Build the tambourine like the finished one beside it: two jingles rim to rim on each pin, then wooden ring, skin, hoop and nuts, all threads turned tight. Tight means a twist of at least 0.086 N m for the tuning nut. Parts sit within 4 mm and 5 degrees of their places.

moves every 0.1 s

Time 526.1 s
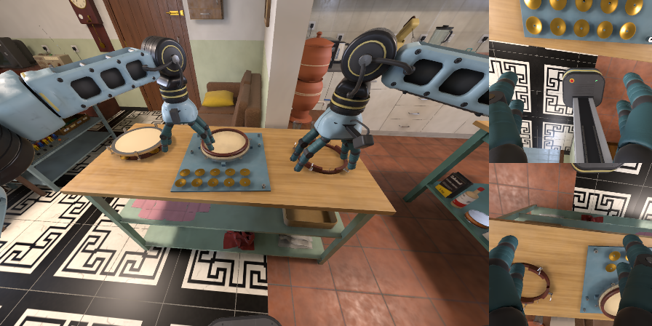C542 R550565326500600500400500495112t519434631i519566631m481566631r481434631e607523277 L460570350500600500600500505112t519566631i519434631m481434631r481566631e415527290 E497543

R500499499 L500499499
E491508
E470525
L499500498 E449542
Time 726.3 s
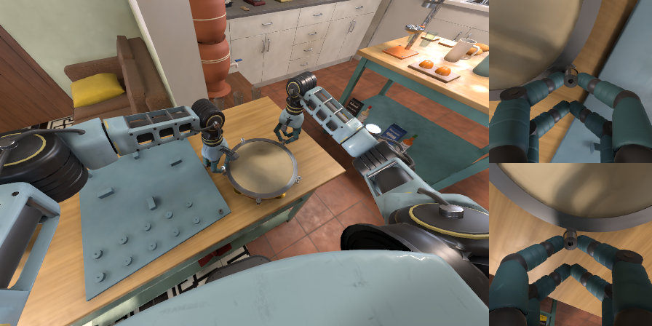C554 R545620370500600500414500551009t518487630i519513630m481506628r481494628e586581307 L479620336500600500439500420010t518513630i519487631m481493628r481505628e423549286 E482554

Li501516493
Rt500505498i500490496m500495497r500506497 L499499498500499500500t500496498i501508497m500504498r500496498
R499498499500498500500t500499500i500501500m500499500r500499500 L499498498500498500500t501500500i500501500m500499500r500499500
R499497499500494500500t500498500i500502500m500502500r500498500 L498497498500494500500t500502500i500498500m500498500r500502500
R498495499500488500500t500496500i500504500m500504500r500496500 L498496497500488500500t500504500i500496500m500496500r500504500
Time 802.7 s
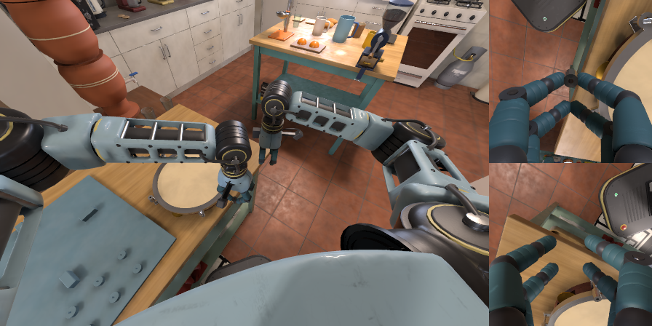C554 R521611339500600499488499401030t519477630i519523631m481523631r481477631e591567310 L496611304500600500406500535010t518513630i519487630m481494628r481506628e423540286 E482554

Li498517492 B504481570
Li498517492 B504480575
Li498516492m500510495 B504479578
Li497516492 B504478578
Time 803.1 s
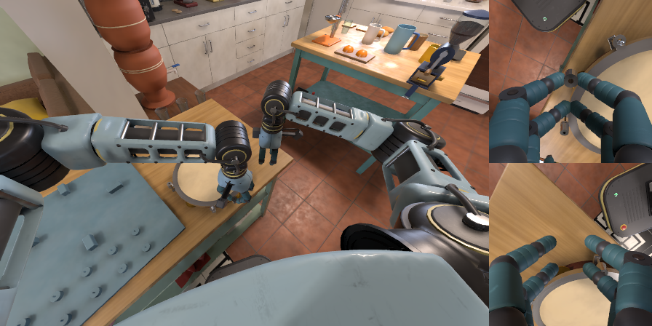C554 R521611339500600499488499401030t519477630i519523631m481523631r481477631e590567313 L496611304500600500406500535010t518513630i519487630m481494628r481506628e422540284 E482554

Li497516493 B504478577
Li497516493 B504479575
Li497516493 B504481570
Li497516492 B504483564
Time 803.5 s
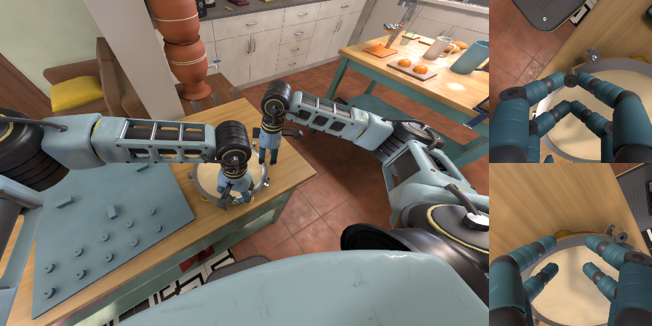C554 R521611339500600499488499401030t519477630i519523631m481523631r481477631e591567310 L496611304500600500406500535010t518513630i519487630m481494628r481506628e423540286 E482554

Li497516493 B503484557
Li497516493 B502487548
Li497516493 B501490538
Li497516493 B501493527
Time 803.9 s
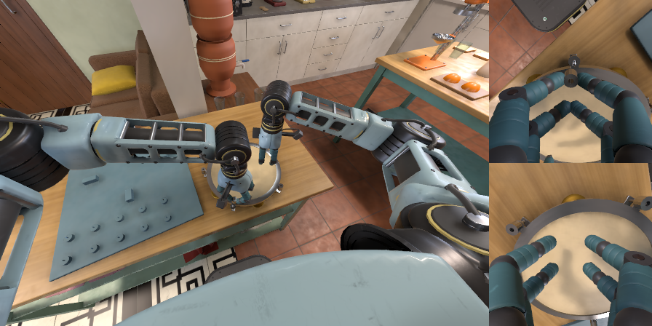C554 R521611339500600499488499401030t519477630i519523631m481523631r481477631e591567310 L496611304500600500406500535010t518513630i519487630m481494628r481506628e423540285 E482554

Li497516493 B501495515
Li497516493
Li497516493
Li497516493
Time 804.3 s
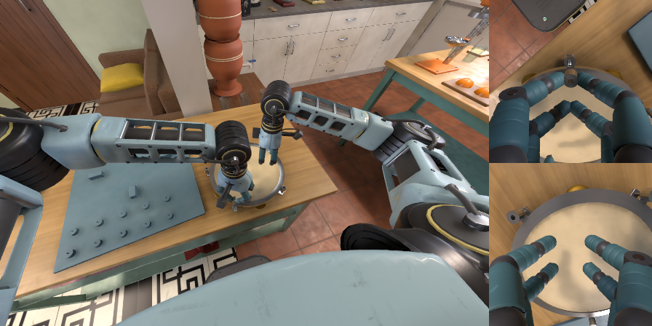C554 R521611339500600499488499401030t519477630i519523631m481523631r481477631e591567310 L496611304500600500406500535010t518513630i519487630m481494628r481506628e423540285 E482554

Li497516493
Li497516492
Li497516492
Li497516493
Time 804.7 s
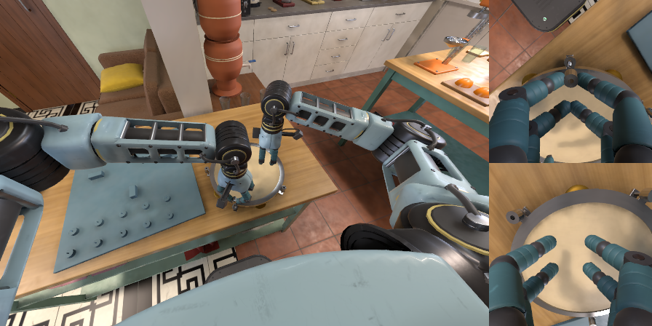C554 R521611339500600499488499401030t519477630i519523631m481523631r481477631e591567310 L496611304500600500406500535010t518513630i519488630m481494628r481506628e423540286 E482554

Li497516493
Li497517493
Li497517493
Li497517492
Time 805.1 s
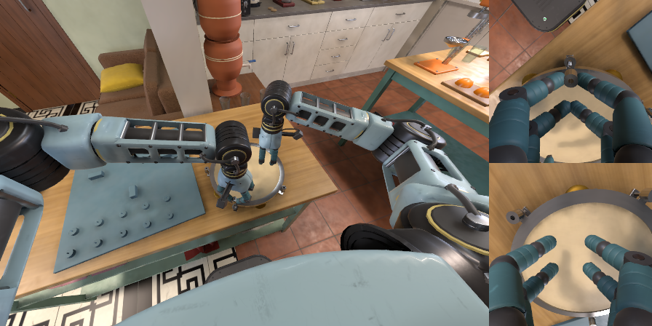C554 R521611339500600499488499401030t519477630i519523631m481523631r481477631e591567310 L496611304500600500406500535010t518513630i519487630m481494628r481506628e423540286 E482554

Li497517492
Li496516492
Li496516492
R500506499 L498503498500494500500i496516492
R500515499 L497506496500488500500i496516492
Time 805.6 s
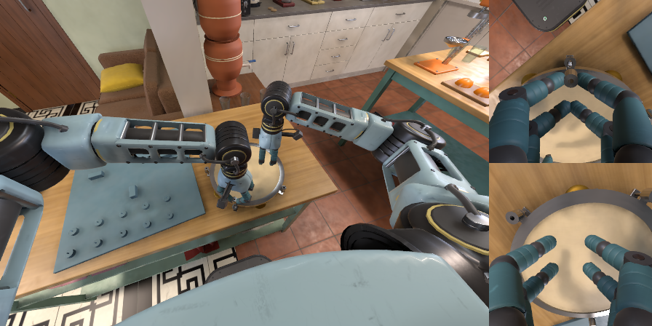C554 R521612339500600499488499401030t519477630i519523631m481523631r481477631e591567310 L496612304500600500405500532010t518513630i519488630m481494628r481506628e423540286 E482554

R500522499 L497509496501484500500i496516493
R500523499501500500500 L497510496501484500500i496517493
R500518499 L498508497500489500500i496517493
L498505497500494500500t501490496i496517492
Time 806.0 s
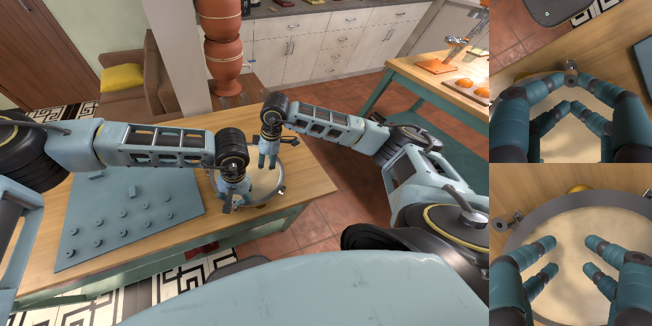C554 R522619339500600500488500401030t519477630i519523631m481523631r481477631e592569309 L495615303500600500401500517010t519513630i519487630m481494628r481506628e423541286 E482554

Li496517492
Li496516492
Lt500491497i496516492
L500499499i496516492
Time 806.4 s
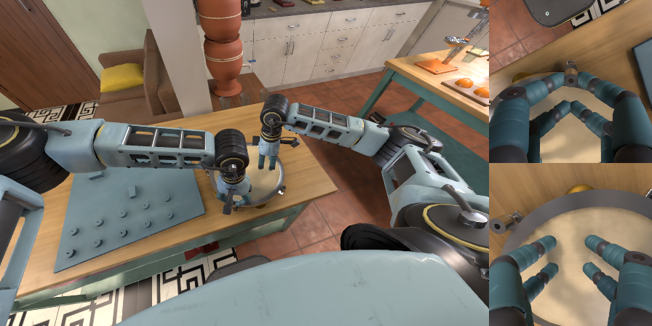C554 R522619339500600500488500401030t519477630i519523631m481523631r481477631e592570309 L495615303500600500401500515010t520513630i519488630m481494628r481506628e423542286 E482554

R500500499 L500500499i496516492
R500502499 L500502499i496515493r500491495
R500504499 L500504499500499499500i496515493m500509495
R500505499 L500505499i496514494r500491496
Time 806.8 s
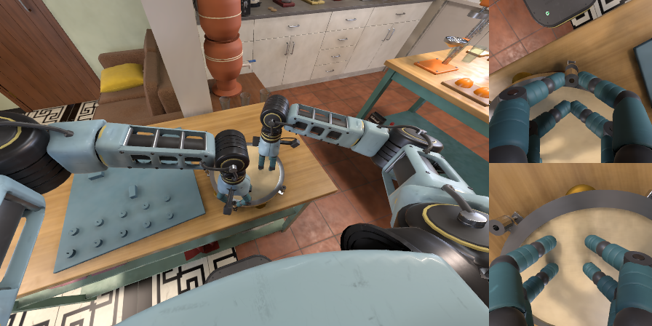C554 R522620339500600500488500401030t519477630i519523631m481523631r481477631e592570309 L495616303500600500401500515010t520514631i519488630m481494628r481506628e423542286 E482554

R499505498 L499505499i496514494
Li496514494m500509496
Rt500500501 Li496514494
Rm500501501 Li497514494
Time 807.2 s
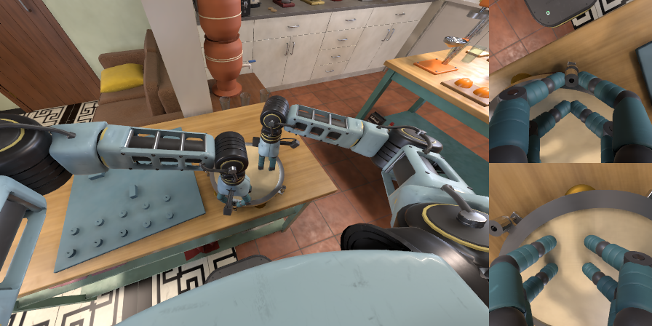C554 R522621339500600500488500401029t519477631i519523631m481522630r481477631e592570309 L495617303501600500401500515010t519514631i519488630m481494629r481506628e423543286 E482554

Rr500500501 Li497514494
Li497514494m500508496r500492496
R500504499i500500501m500502501 Li497514494
Rt500499500 Li497513494
L499500500i497513494
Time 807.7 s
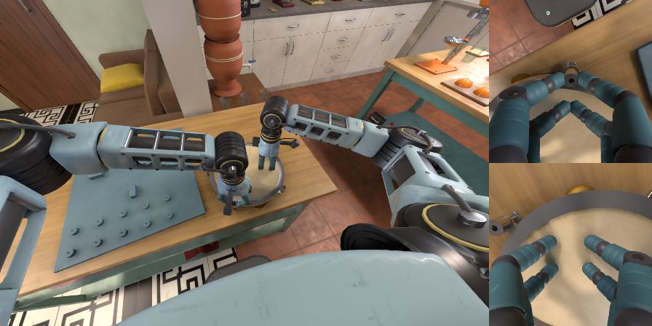C554 R522620339500600501488501401029t519477631i519523631m481522631r481477631e592570309 L495617303501600500401501515010t519514630i519488630m481494629r481506628e423543286 E482554

L498500500t499491497i497513494
Ri500501501 Li497513494
Li497513494r500493496
Rm500503501 Lt500492497i497513495
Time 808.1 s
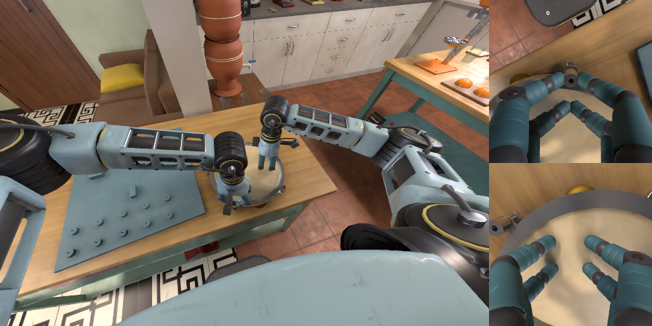C554 R522620339500600500488500401030t519477631i519523631m481522631r481477631e592570309 L495617303501600500401501515010t519513631i519487630m481494629r481506628e422543286 E482554

Li497513495m500507497r500493497
Li497513495
Li497513494
L500502499i497513494r500493497
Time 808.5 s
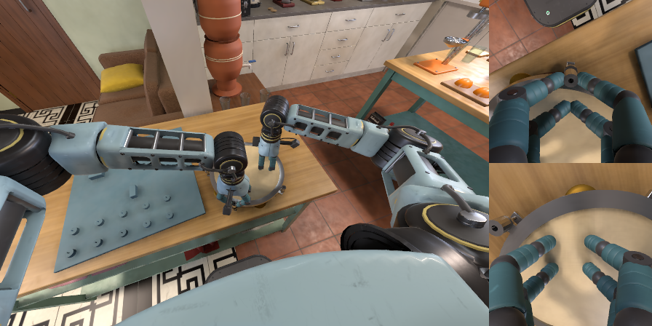C554 R522620339500600500488500401030t519477631i519523631m481522631r481477631e592570309 L495617303501600500401501515010t519513631i519487630m481494629r481506629e422543286 E482554

Rm500503501 L500505499500501500500i497513495
Rr500499500 L500506499500505500500i497512495m500506497r500494497
L501504499500511500500t500493497i497512495
L503501498500528500500i497513495
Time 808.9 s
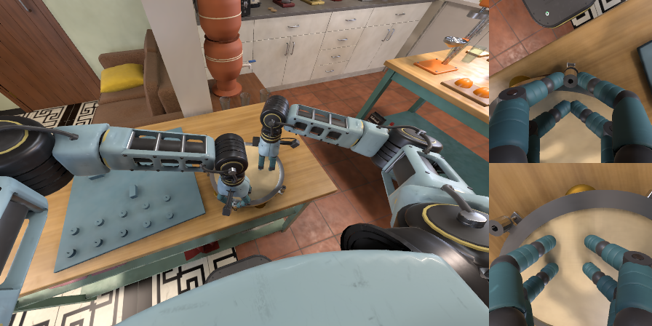C554 R522620339500600500488500401030t519477631i519523631m481523631r481477631e592570309 L495619303501600500402501519010t519513630i519487630m481494629r481506629e423544286 E482554

R500504499500500500500m500504501 L506500496500547500500i497513495
L508500494501561500500t500493497i497514493m500508496r500493496
L508500492501569500500t500492497i497515493r500492496
Rt500501500 L507500490501571500500i497515493m500509496r500491496
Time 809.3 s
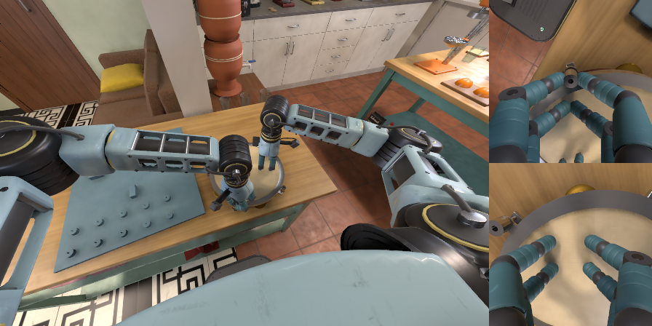C554 R522620339500600500488500401030t519477631i519523631m481523631r481477631e592570309 L497619302501600500422501562010t519513630i519487630m481494629r481506628e424544287 E482554

L505500489500572500500t500490496i497516493m500510495r500490495
L503500488500573500500i497517493
L500500488500573500500i497516493
L498500488500572500500i497516493
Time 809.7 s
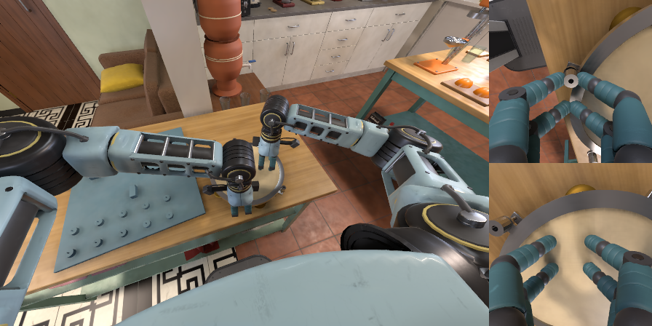C554 R522620339500600500488500401030t519477631i519523631m481523631r481477631e592570309 L499619299500600500491500600010t519513630i519488630m481494628r481506628e425545287 E482554

L496500489500572500500i497516493
Rt500500501 L494500490500572500500i497516493
L492500491500572500500i497516493
L490500492500572500500i497516493
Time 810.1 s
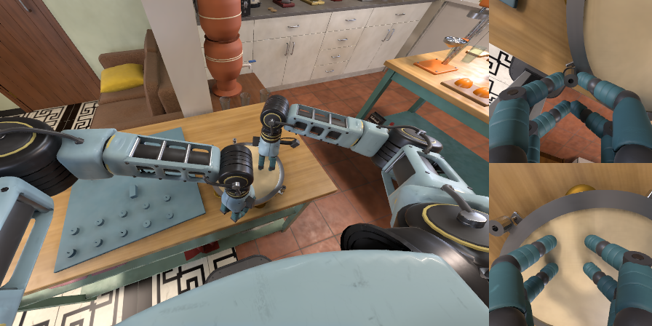C554 R522620339500600500488500401029t519478631i519523631m481523631r481477631e592570309 L497619295500600500573500568010t519513630i519488630m481494628r481506628e424544287 E482554

L489500494500572500500i497516493e492496497
Rt500499500 L489500497500572500500i497516493e492496497
L488500499500572500500i497516493e489494496
L488499501500572500500i497516493e490497496
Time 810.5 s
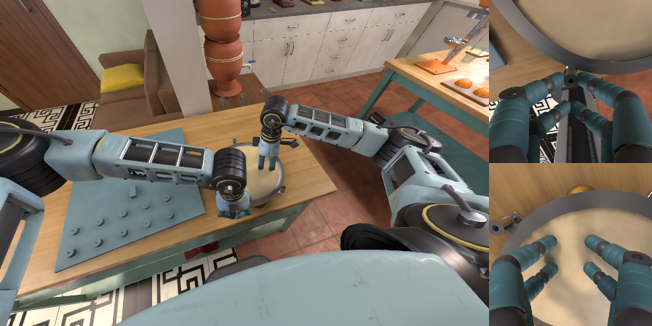C554 R522621339500600500488500401029t519478631i519523631m481524631r481477631e592570309 L494619294500600500600500505010t519513630i519488630m481494628r481506628e421543286 E482554

L489499503500572500500i497516493
Rt500499500m500502500r500501500 L490499505500571500500i497516493
L492500507500571500500i497516493
L493500508500572500500i497516492
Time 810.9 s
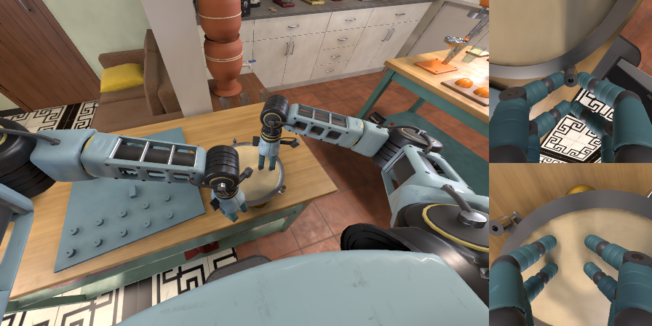C554 R522620339500600500488500401030t519477631i519523631m481524631r481477631e592570309 L490619296500600500566500425010t519513630i519487630m481494628r481506628e418543285 E482554

L495499510500572500500i497516492
Rt500499500i500500499 L497499510500572500500i497516492
Ri500500499 L500499510500572500500i497516493
Ri500499500 L502499510500572500500i497516493
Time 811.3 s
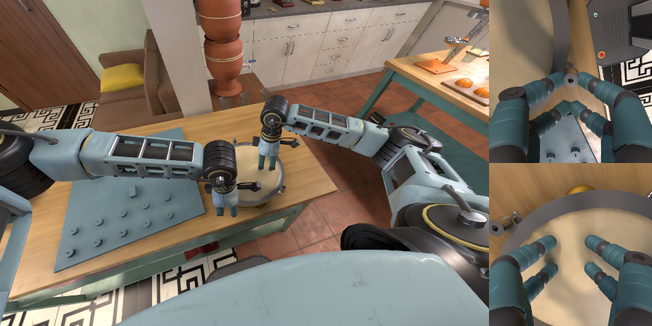C554 R522620339500600500488500401030t519477631i519523631m481525631r481477631e592570309 L489619299500600500491500400010t519513630i519487630m481494628r481506628e417543284 E482554

Rm500500501 L504499510500572500500i497516493e505498502
Rt500498501i500500501 L506499508500572500500i497516492
Rm500499501 L507499507500571500500i497516492
Rm500499500 L506499505500554500500i497516492
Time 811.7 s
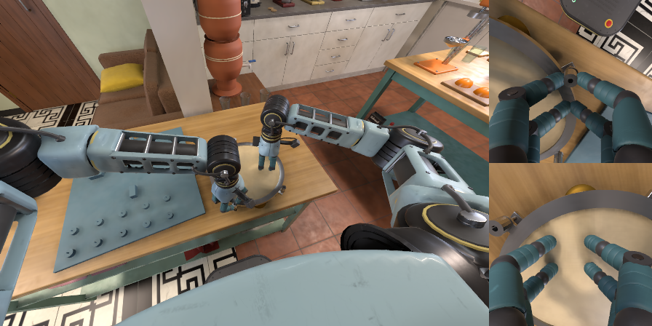C554 R522620339500600500488500401029t519477631i519523631m481524631r481477631e592570309 L491618302500600500422500437010t519513630i519487630m481494628r481506628e419543285 E482554

L504499502500533500500t500491497i497517493
Rm500499500 Li497516493
Li497516493
Rm500498500 Lt500492497i497516493m500509496r500491496
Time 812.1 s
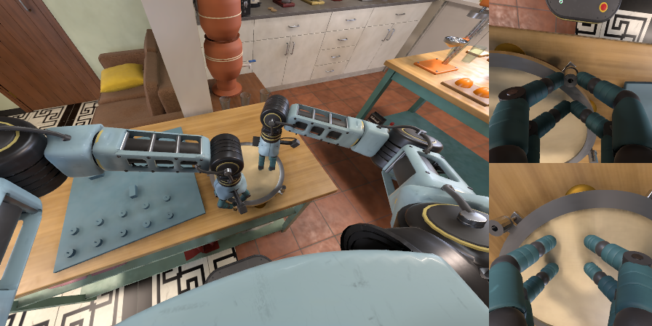C554 R522620339500600500488500401029t519477631i519523631m481524631r481477631e592570309 L492618303500600500408500462010t519513630i519487630m481494628r481506628e421543286 E482554

Li497515493m500508496r500492496
Ri500501500r500499500 Lt500495499i498509497m500505498r500495498
L499499499500499499500t500499500i500502500m500501500r500499500
L498498499500495499500t500502500i500498500m500498500r500502500
Rm500497500 L498496499500489500500t500504500i500496500m500496500r500504500
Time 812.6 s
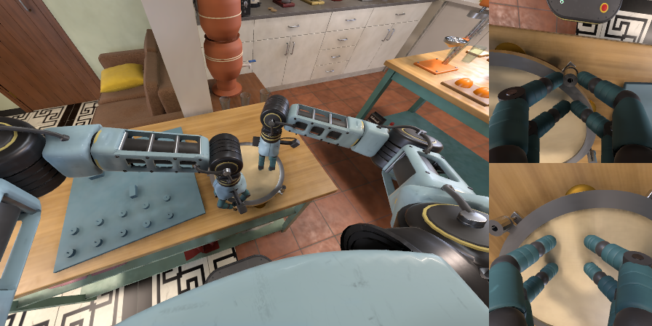C554 R522620339500600500488500401029t519477631i519523631m481524631r481477631e592570309 L492618303500600500408500460013t519514631i519485631m481493629r481507629e420543285 E482554

L496496498500478500500t500507499i500494499m500491500r500509500
Ri500502500 L495497495500461500500t500506500i500493500m500489501r500510501
L493499493500445500500i500496500m500490502r500509502
Rm500497500 L493500491500435500500t499501501r500506502
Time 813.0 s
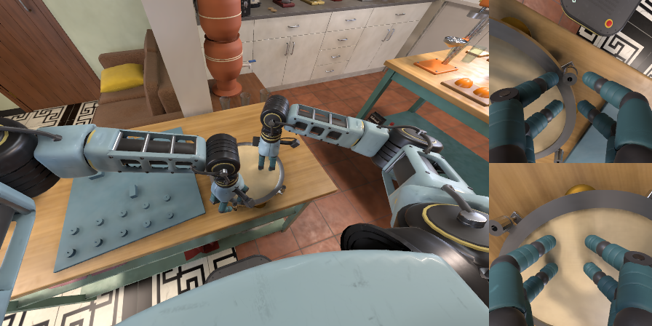C554 R522620339500600500489500401031t519477631i519524631m481524631r481477631e592570309 L490617302500600500435500424026t519521631i519479631m481482630r481517630e419543285 E482554

Ri500500501 L494500490500430500500m500496501r500504501
Ri500499500 L496500489500429500500e496495498
L499500489500428500500r500502500
L501500488500428500500
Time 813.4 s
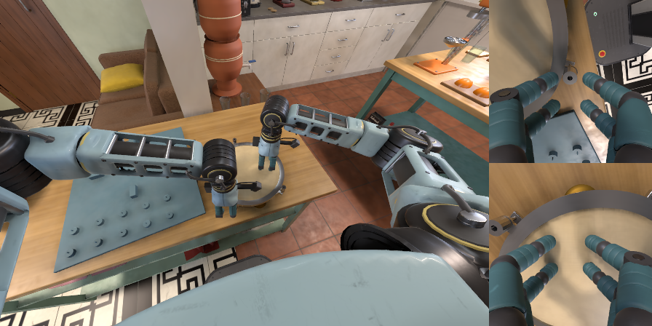C554 R522620339500600500488500401031t519476631i519524631m481523631r481477631e592570309 L489617298500600500509500400026t518521631i519479631m481480631r481520631e417542284 E482554

L504499489500428500500
L505499489500429500500
L507500491500429500500
L509500493500428500500
